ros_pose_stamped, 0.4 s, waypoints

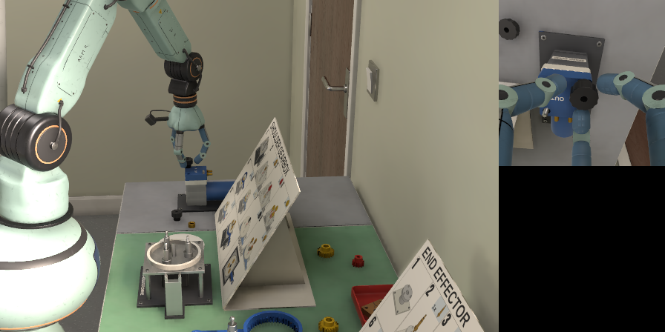R 388 236 122, 0 0 -100, 67 74 0, 33, tips 0 -24 147, 21 12 147, -21 12 147. Base. Camera -162 -1460 878, 36 84 -40, 92 -39 0
pose: {position: {x: 0.3876, y: 0.2356, z: 0.1218}, orientation: {x: 0.359, y: 0.933, z: 0.000, w: 0.002}}
gripper: {position: 0.0329}
thumb: {thumb_x: 0.0000, thumb_y: -0.0245, thumb_z: 0.1466}
index: {index_x: 0.0213, index_y: 0.0120, index_z: 0.1467}
middle: {middle_x: -0.0214, middle_y: 0.0118, middle_z: 0.1467}
base: {forward: 0.0000, left: 0.0000, turn_left: 0.000}

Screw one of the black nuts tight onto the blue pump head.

pose: {position: {x: 0.3867, y: 0.2358, z: 0.1220}, orientation: {x: -0.080, y: 0.997, z: -0.002, w: 0.002}}
gripper: {position: 0.0327}
thumb: {thumb_x: 0.0000, thumb_y: -0.0244, thumb_z: 0.1471}
index: {index_x: 0.0211, index_y: 0.0120, index_z: 0.1468}
middle: {middle_x: -0.0209, middle_y: 0.0115, middle_z: 0.1463}
base: {forward: -0.0001, left: 0.0002, turn_left: 0.000}
